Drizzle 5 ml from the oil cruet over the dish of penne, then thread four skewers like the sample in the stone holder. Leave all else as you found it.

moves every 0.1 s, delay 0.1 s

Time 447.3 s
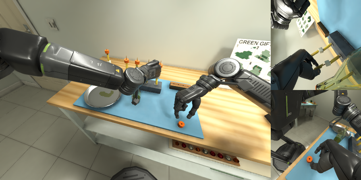C544 R556585301500593463400499499019t515523625i515571625m506544574r490540566l479539559e632561270 L521562357490528596401500490001t515466625i516443626m506456572r490460565l478461558e434512287 E492535

L499501499495500499500
hold
hold
Lr500499499
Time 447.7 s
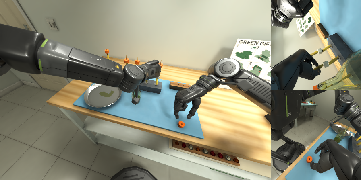C544 R556585301500593463400499499019t515523625i515571625m506544574r490540566l479539559e632561270 L521564357491534594401501490001t515466625i516444625m506456572r491460565l478461558e435511286 E492535

Lt500497499i500501500
hold
hold
R500509495500500499500 L499499498t500499500
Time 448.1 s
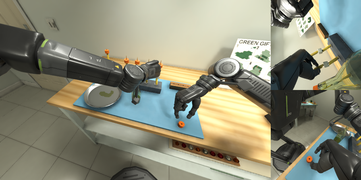C544 R556585301500593463400499499019t515523625i515571625m506544574r490540566l479539559e632561270 L521564357491534594401501490000t515465624i516443626m506456572r491459564l478461558e435511286 E492535

R500518491 L499498497t500501501i500501500
R500522489500500499500 Lt500502500i500499499
R500519491 L500497496t500502500i500498500
R499511494 L500497493t500503500i500497500
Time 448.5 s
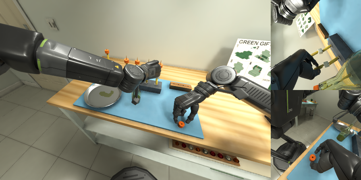C544 R556592298501593462400500499019t515523625i515571625m506544574r490540566l479539559e633561267 L521563357491534594401501490002t515467625i516443625m506456572r491459564l478461558e434511286 E492535

L499495488t500504500i499494500
R499499499 L497491480500498499500i499494500m500500501r500500501l500500501e499488492
L493488474499497497500i499495500m500500502e496485489
L484486478496493493500r500501502
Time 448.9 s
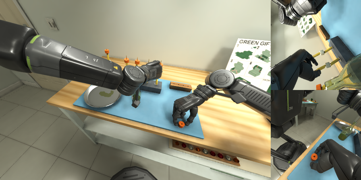C544 R556594297501593462400500499020t515522625i515571625m506544574r490540566l479539559e634561266 L521561350490534594401502489008t515470625i515438625m506456573r491459565l478461559e434508284 E492535

L474487487494489490500
L470489493493487488500
L469489494493487487500l501500500
L470488494493487487500e480497490
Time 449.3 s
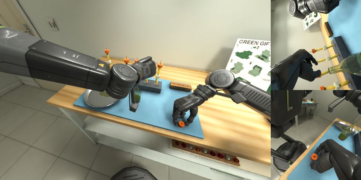C544 R556594298501593462400500499020t515523625i515571625m506544574r490540566l479539559e634561266 L510557345482544588405515473009t515471624i515436625m506456574r491460566l478461559e427505280 E492535

L471489493493487488500e482495489
L472489493494487488500e482496489
L471489494494487488500e481498489
L471489495493487488500e481499488
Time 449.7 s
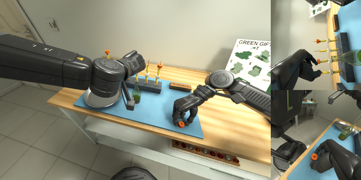C544 R556594298501593463400500499019t515523625i515571625m506544574r490540566l479539559e634561266 L498553343475556579415528454009t515471624i515436625m506456574r491460566l479461559e418504276 E492535

L472489495493487488500e482499488
L472490494493487488500e482499487
L471489494493487488500e482499486
L471489494493487487500e482500486
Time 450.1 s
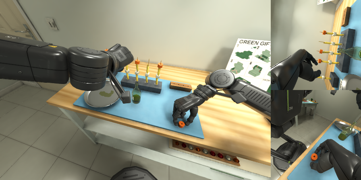C544 R556594298501593462400500499020t515523625i515571625m506544574r490540566l479539559e634561266 L487549340473568568431536437009t515471624i515436625m506456574r491460566l479461559e410504270 E492535

L471489494493487487500e482501486
L471489494494487488500e482501485
L471489494494487488500e483502485
L470489494493487488500e484502485
